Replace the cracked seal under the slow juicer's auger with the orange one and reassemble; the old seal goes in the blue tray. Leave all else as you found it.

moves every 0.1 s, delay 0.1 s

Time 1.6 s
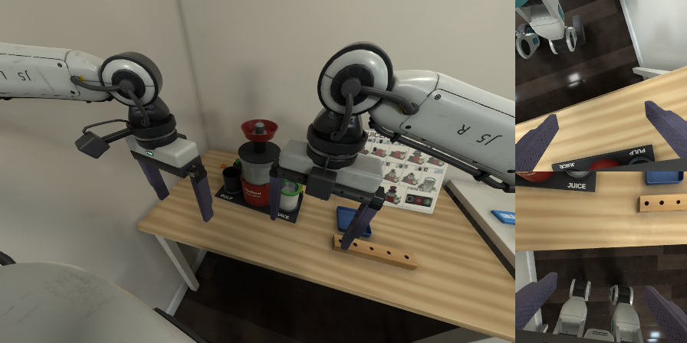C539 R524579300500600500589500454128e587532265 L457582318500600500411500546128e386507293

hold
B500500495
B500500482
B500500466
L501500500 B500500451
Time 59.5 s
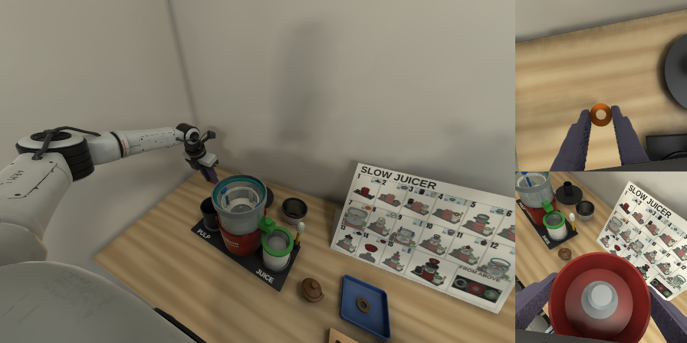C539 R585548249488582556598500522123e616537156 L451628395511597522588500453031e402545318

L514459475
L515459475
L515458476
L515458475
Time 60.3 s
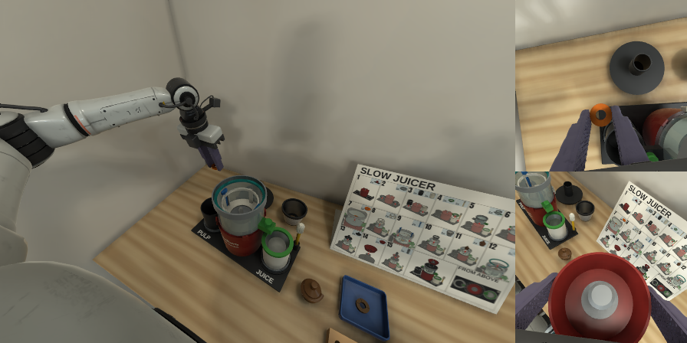C539 R585548249488582556598500522123e616538155 L464592372511597522588500453031e396536314

L523476462e503489501
L525483459e505493503
L526490458e508493505
L526496457
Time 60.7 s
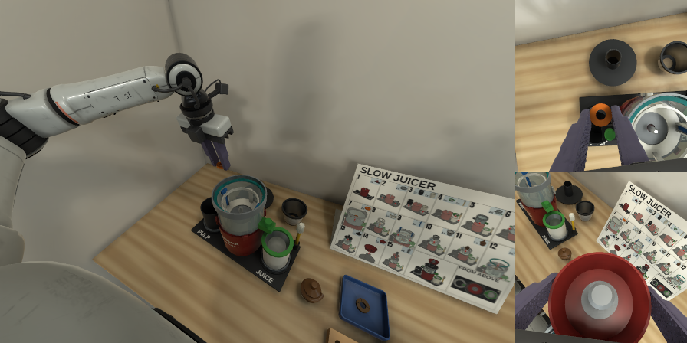C539 R585548249488582556598500522123e616538155 L475582355511597522588501453031e398531315

L526502458
L522514463
L517527471
L510536485
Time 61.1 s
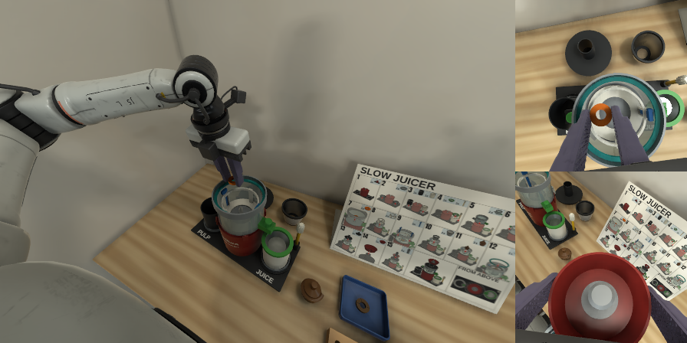C539 R585548249488582556598500522123e616538155 L484584339511597522588501453031e402530317

L503538495
L500529499
L499517500
L500508500
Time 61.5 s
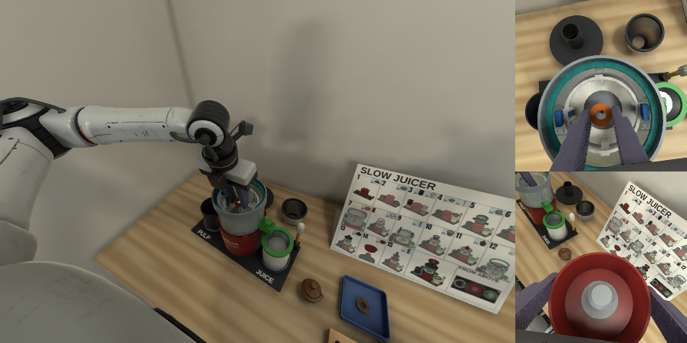C539 R585548249488582556598500522123e616538155 L486600335511597521588500453031e404536318

hold
hold
hold
L500503500
L501507500e500498500
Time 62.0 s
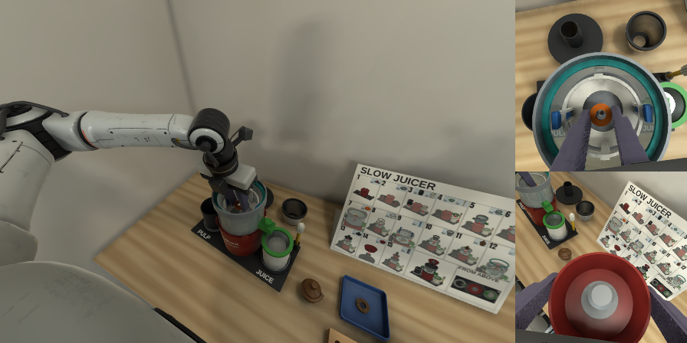C539 R585548249488582556598500522123e616538155 L486601335511597521588500453031e404537319

Re500500500 L501510500
L500510500
L499510500
L499511500
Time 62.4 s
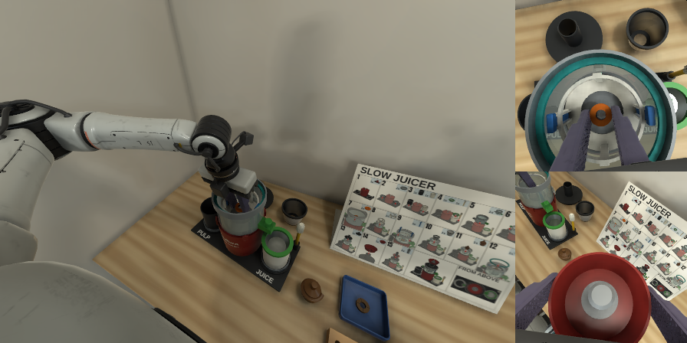C539 R585548249488582556598500522123e616538155 L487605335511597521588500453031e404536319

L500511500
L500510500
L500509500
L500507500
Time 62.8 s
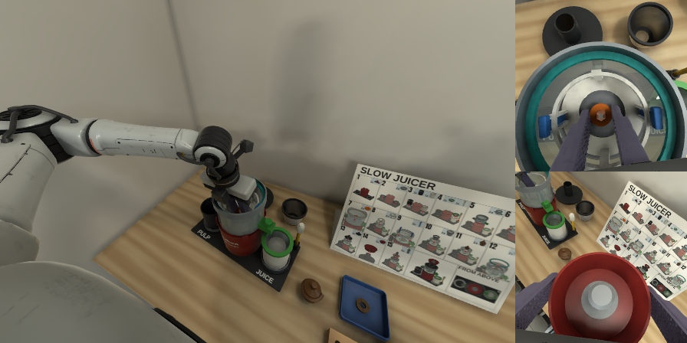C539 R585548249488582556598500522123e616538155 L486610335511597521588500453031e404538319

L500504500
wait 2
L500500500500500500514
L500500500500500500510
hold
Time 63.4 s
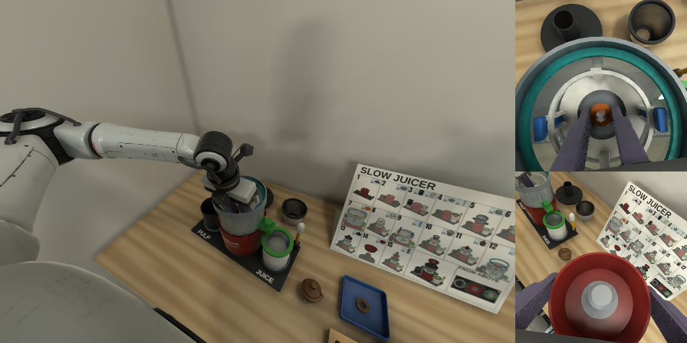C539 R585548249488582556598500522123e616538155 L487612335511597521588500453031e404539319

hold
hold
hold
L500499500
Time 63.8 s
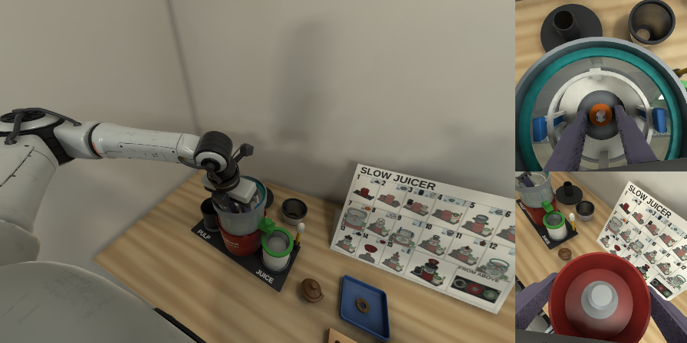C539 R585548249488582556598500522123e616538155 L487612335511597521588500453041e404539319

L500494500
L500487500
L500475500
L500463500
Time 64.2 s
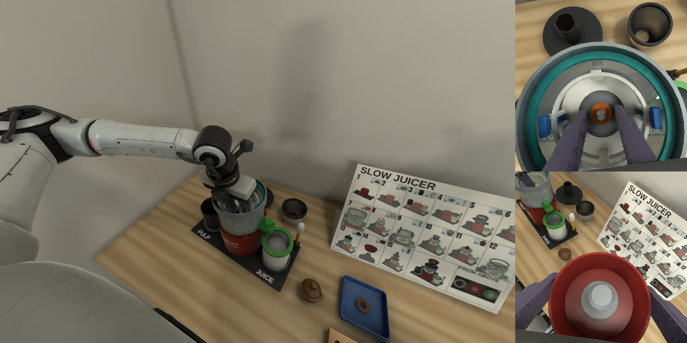C539 R585548249488582556598500522123e616538155 L487605335511597521588500453041e404537319

L500456500
L502453501
L510455505499502501500
L519460510499504501540
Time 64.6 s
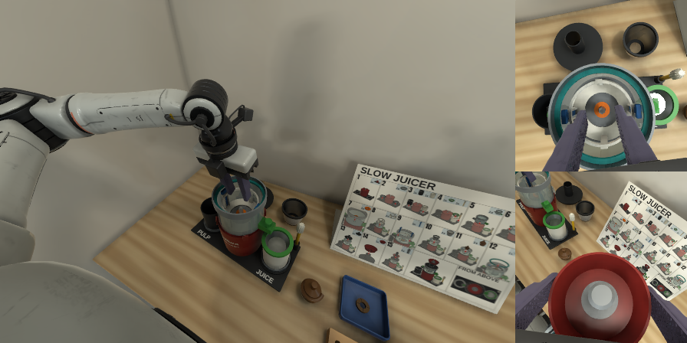C539 R585548249488582556598500522123e616538155 L488585336511597521588500452041e406530319

L531475514498508502540
L540491518497512502540e542490515
L545500521496513502540e546494514
L545505521497514502540e548499512
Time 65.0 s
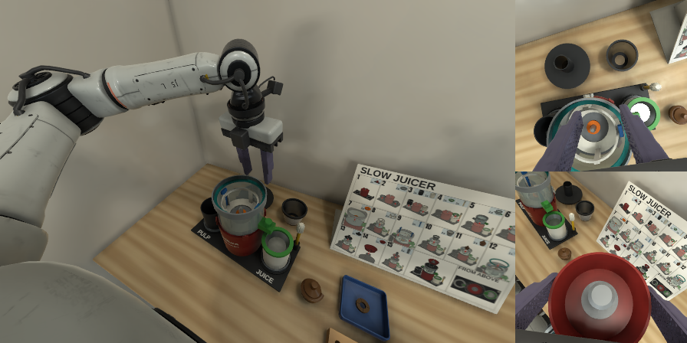C539 R585548249488582556598500522123e616538155 L505578343511598514579500438077e424525325

L542514520497514503532e546503509
L539523519498513503500
L533532516498514502500
L527540513498514502500
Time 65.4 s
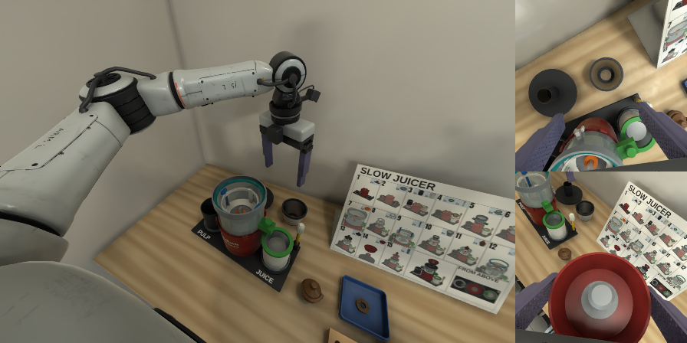C539 R585548249488582556598500522123e616538155 L521585350508599507566500425109e440527328

L520545510499513503500
L515548508499514503500
L513550508499514503500
L512549507499513503500
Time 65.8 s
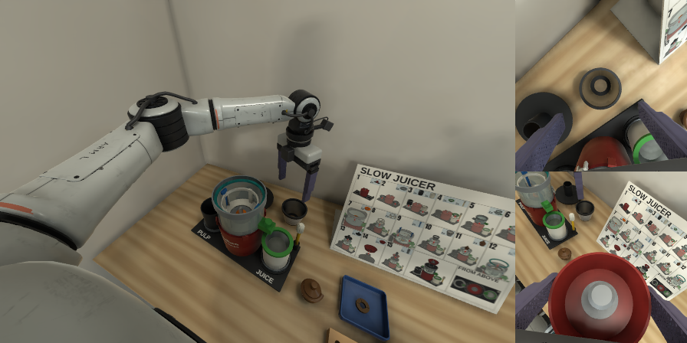C539 R585548249488582556598500522123e616538155 L529605354504600502548499412109e454536328

L511545506499512503500
L508540505500511503500
L504529503501508501500
L502517501501505500500
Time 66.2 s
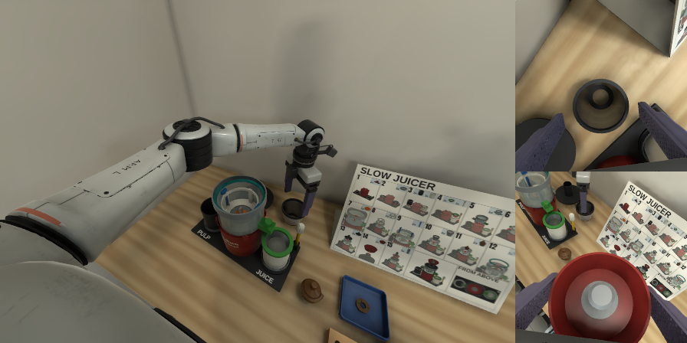C539 R585548249488582556598500522123e616538155 L534625356500600500531500405109e466547325

L500507501
L500503500
hold
hold
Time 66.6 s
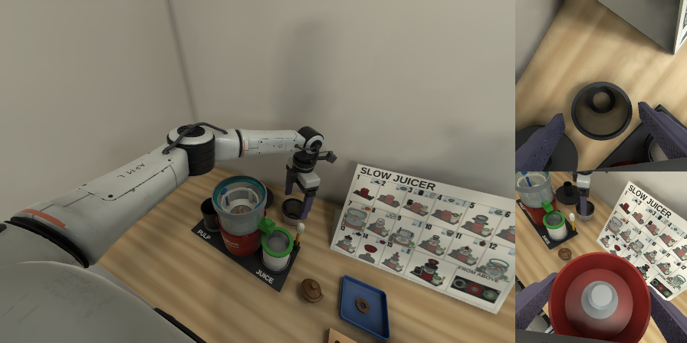C539 R585548249488582556598500522123e616538155 L534627357499600500529500404109e467548325

L500504500
L500508499
L500510499
L500509500
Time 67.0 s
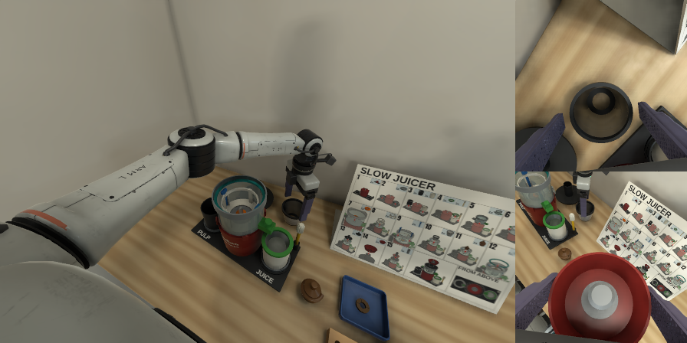C539 R585548249488582556598500522123e616538155 L534630356500600500529500404109e467550325

L500505500
L500502500
L500500500500500500479
hold
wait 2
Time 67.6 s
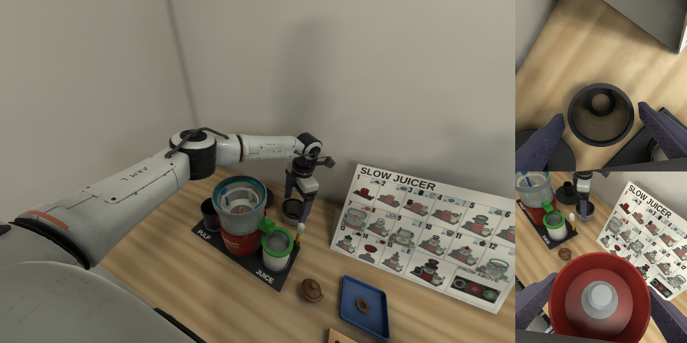C539 R585548249488582556598500522123e616538155 L534631356499600500529500404109e467551325

hold
hold
L500499500
L500494500
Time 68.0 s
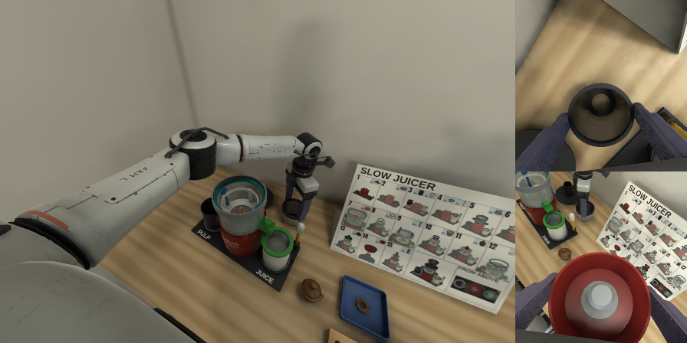C539 R585548249488582556598500522123e616538155 L534631356499600500529500404094e467550325

L500486500500500500490
L500474500
L499463499
L498455498
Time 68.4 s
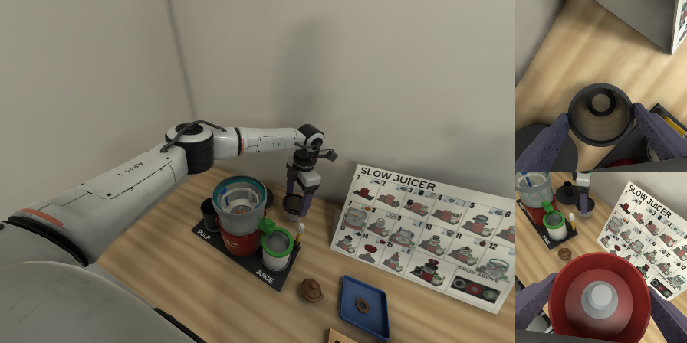C539 R585548249488582556598500522123e616538155 L534621356500600500529500404094e465545326

L498450498
L499449498
L499450497
L497450495
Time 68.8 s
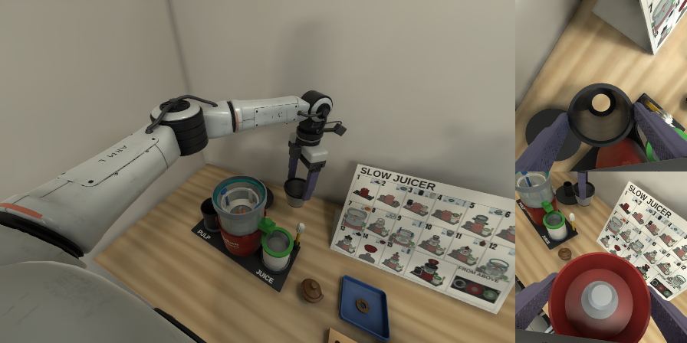C539 R585548249488582556598500522123e616538155 L533601355500600500529500404094e464537326

L495450493
L491452489
L488455483
L484458478
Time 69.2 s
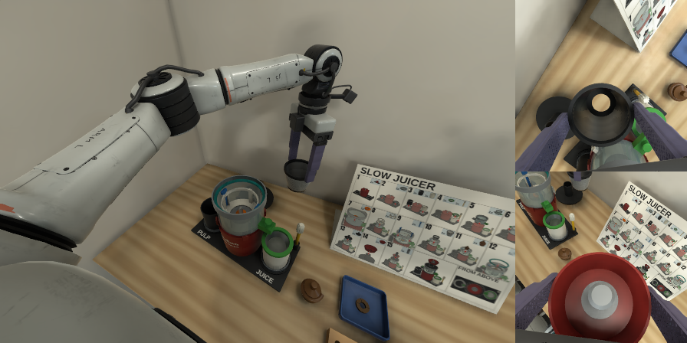C539 R585548249488582556598500522123e616538155 L529577350500600500529500404094e460524326

L478462476e476478498
L470469477e467477497
L462478479499500500500e460482497
L456489483
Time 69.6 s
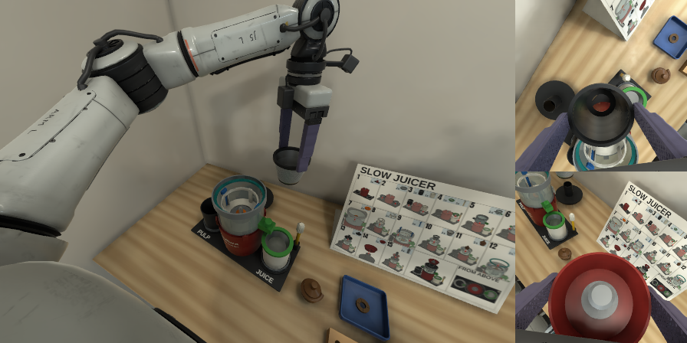C539 R585548249487582556598500522123e616538155 L519563341500600501529501404094e450516325

L452499488
L450506492
L452512494
L460523495
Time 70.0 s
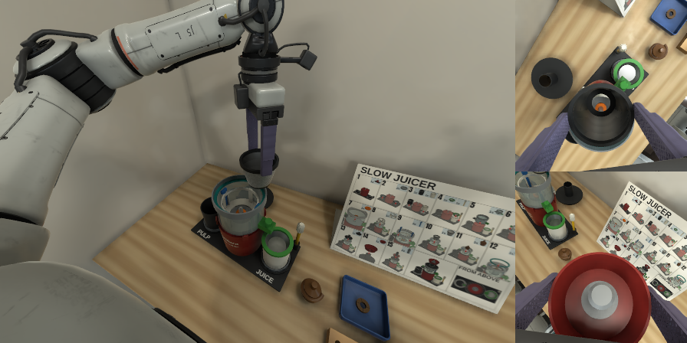C539 R585548249487582556598500522123e616538155 L498563336500600501529501404094e429516324

L470534497
L484540498
L495539499
L500529500e495508500
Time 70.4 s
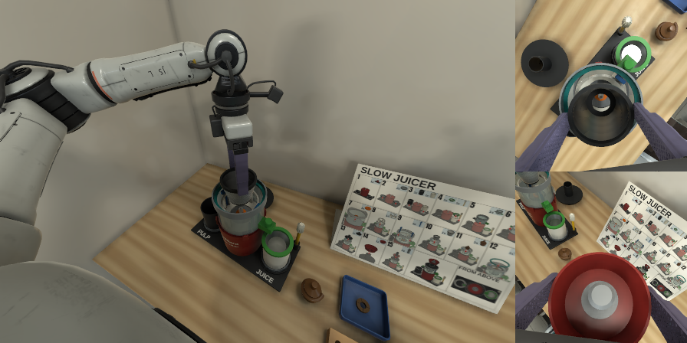C539 R585548249488582556598500522123e616538155 L487578335500600500529500404094e415524322

L500517500
L500507500
hold
hold
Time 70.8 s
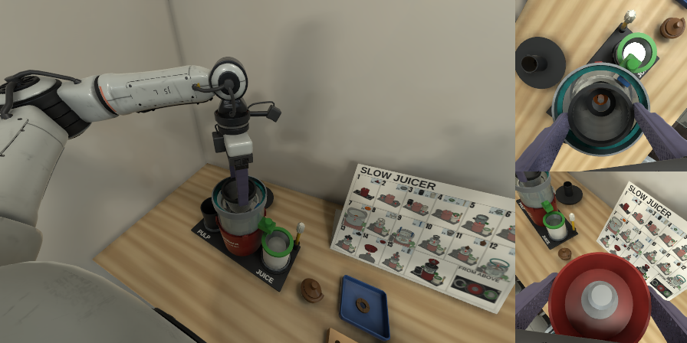C539 R585548249488582556598500522123e616538155 L487585335500600500529500404094e413527322

hold
L500503500
L500507500
L500509500
L499510500
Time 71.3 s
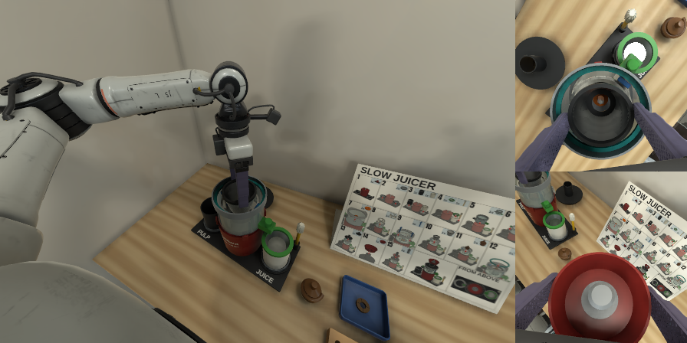C539 R585548249488582556598500522123e616538155 L487588335500600500529500404094e413528322

L499511500
L500511500
L500510500
L500510500
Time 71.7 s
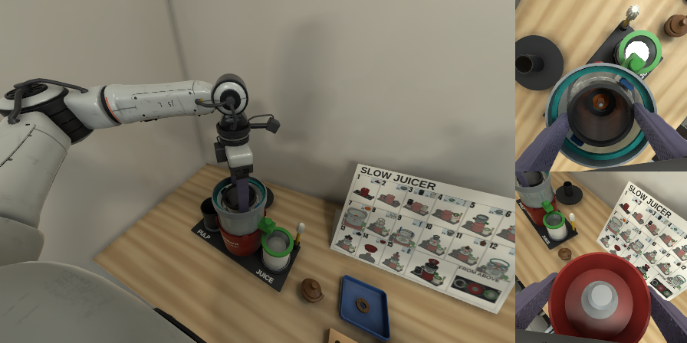C539 R585548249488582556598500522123e616538155 L487593335500600500529500404094e413530322

L500509500
L500507500
hold
hold
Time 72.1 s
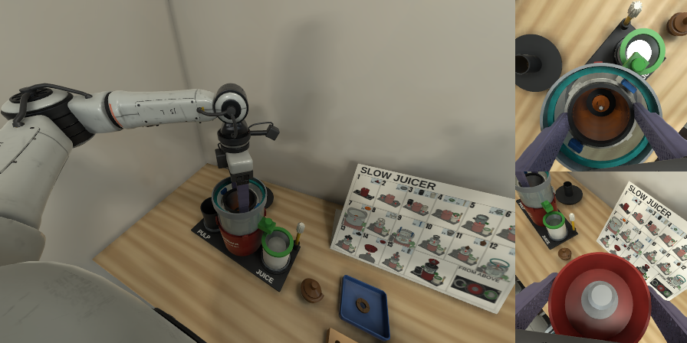C539 R585548249488582556598500522123e616538155 L487596335500600500529500404094e413531323

L500501500500500500514
L500501500500500500504
hold
hold
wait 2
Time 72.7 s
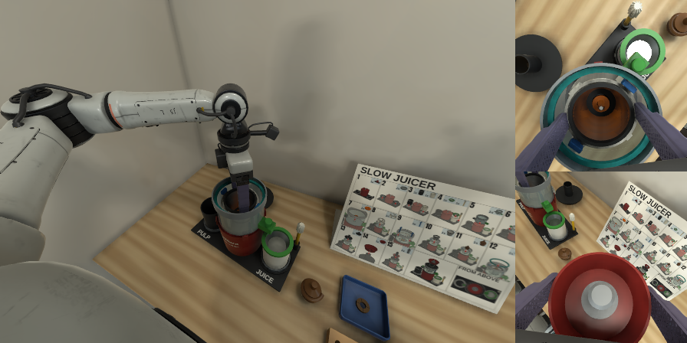C539 R585548249488582556598500522123e616538155 L487596335500600500529500404098e413531323

L500500500
L500495500
L500487499
L502475498
L506468495500500500460
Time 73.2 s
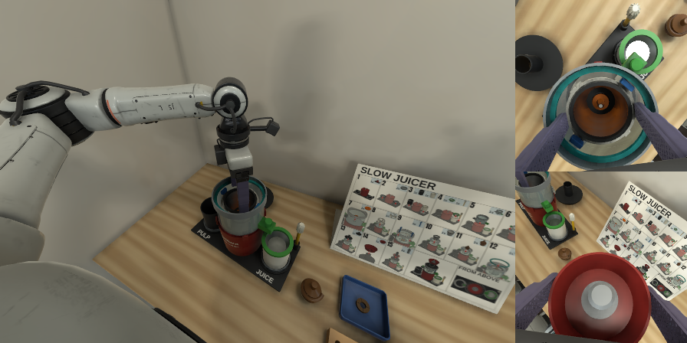C539 R585548249488582556598500522123e616538155 L487592335500600500529500404098e413530322

L518474485500500500460
L530484475500500500460e528485507
L536493470e534485507
L538498468e537490507
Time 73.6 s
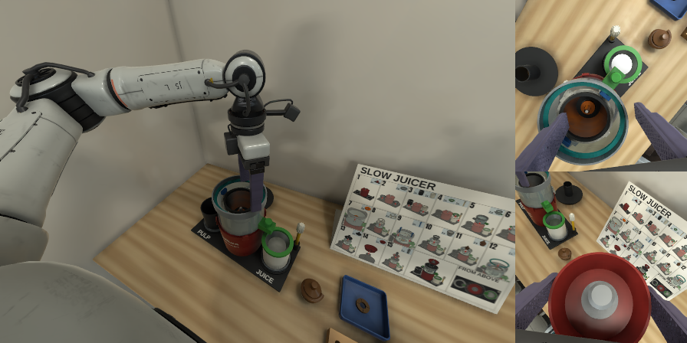C539 R585548249488582556598500522123e616538155 L496582327500600501529501404086e420525324

L538502467499500500471
L537505467
L536511469500500499500
L535517471
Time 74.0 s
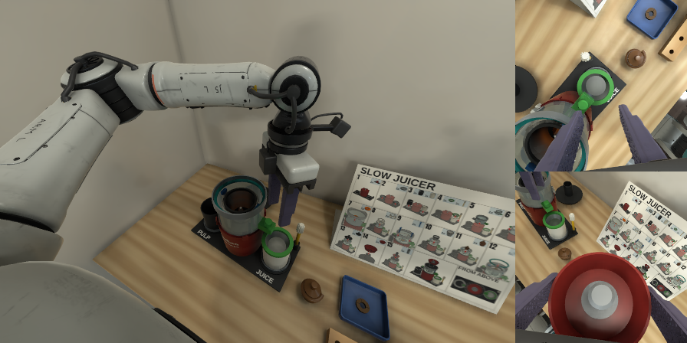C539 R585548249488582556598500522123e616538155 L515584310499600500529500404046e442521327

L531526473
L528533476
L523538480
L520541483e525517498
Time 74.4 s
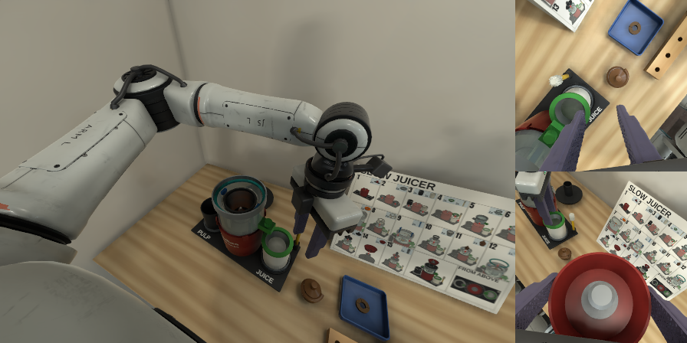C539 R585548249488582556598500522123e616538155 L528598299499600500529500404046e458527327

L518543485e524519497
L517543486e523520496
L513542489e519520496
L508537493e513520497
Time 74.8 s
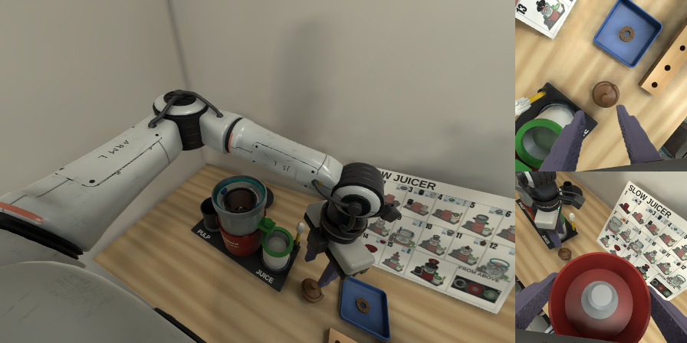C539 R585548249488582556598500522123e616538156 L535617293499600500529500404046e469535325

L504527497e505515499
L501517499e502511500
L500507500
hold
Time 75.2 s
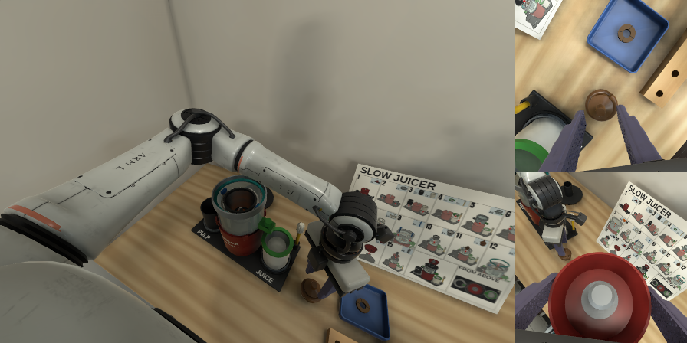C539 R585548249488582556598500522123e616538155 L536626292500600500529500404046e471541324

hold
hold
L500503500
L500507500
L500511501
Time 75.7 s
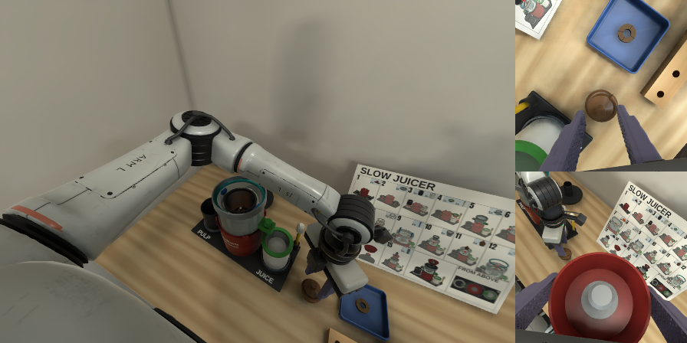C539 R585549249488582556598500522123e616538155 L536628292500600500529500404046e471542324

L500512501
L500510500
L500508500
hold
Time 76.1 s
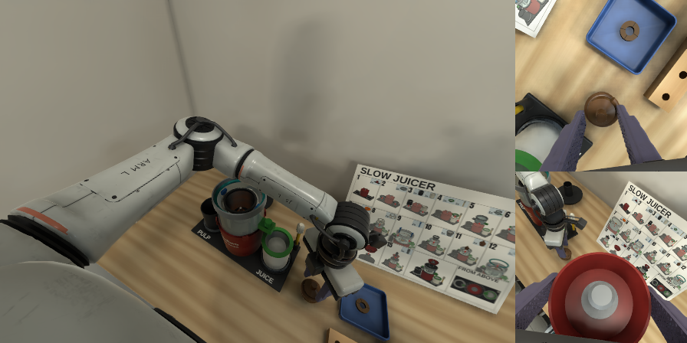C539 R585548249488582556598500522123e616538155 L536632293500600500529500404046e471544324

hold
L500500499500500500463
hold
L500500500
hold
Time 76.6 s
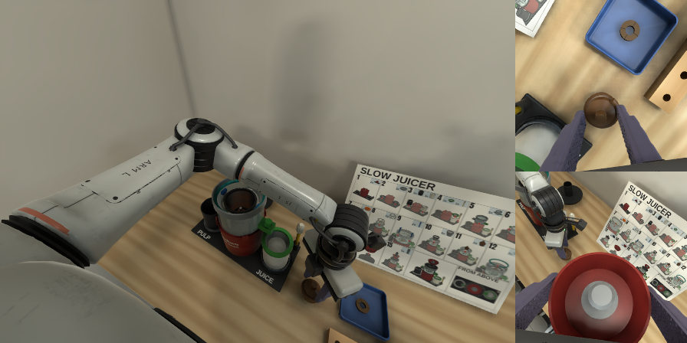C539 R585548249488582556598500522123e616538155 L536633292500600500529500404041e471544324

hold
hold
L500499500
L500494500
L499486501
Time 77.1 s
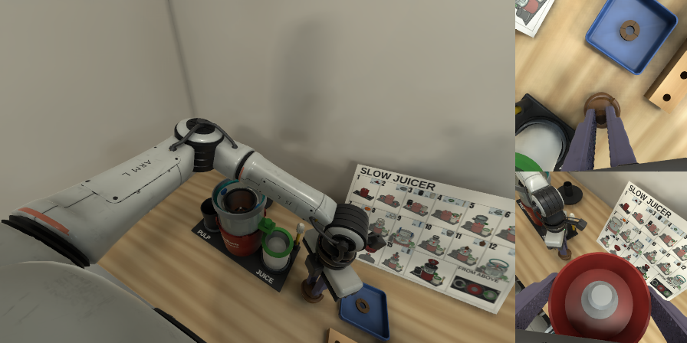C539 R585548249488582556598500522123e616538155 L536633292500600500529500404015e471544324

L495475506
L490464512
L488458518
L490455521
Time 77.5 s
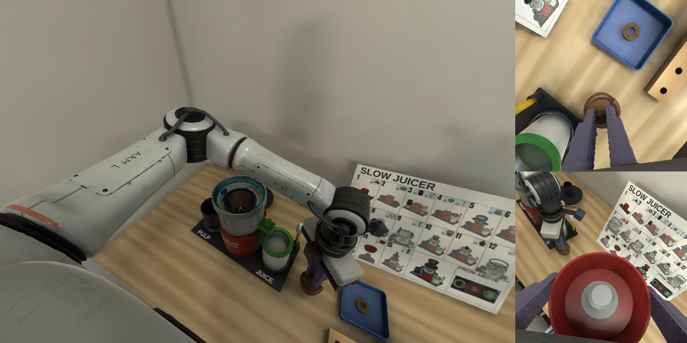C539 R585549249488582556598500522123e616538155 L534622295500600500529500404015e467538326

L492454522
L492454523
L491454523
L492454523
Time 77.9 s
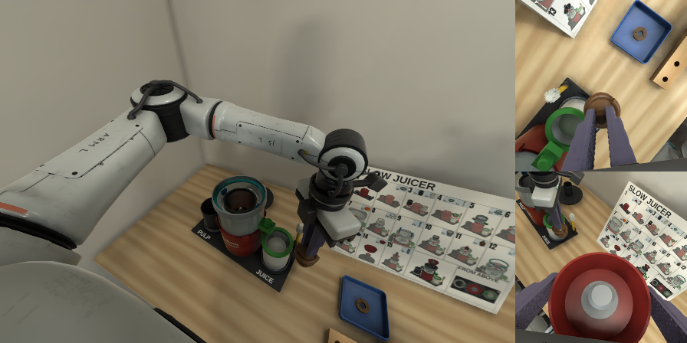C539 R585549249488582556598500522123e616538155 L529599306500600500529500404015e456526327

L492454522
L491455522
L487456523e487480495
L482458524e484481495
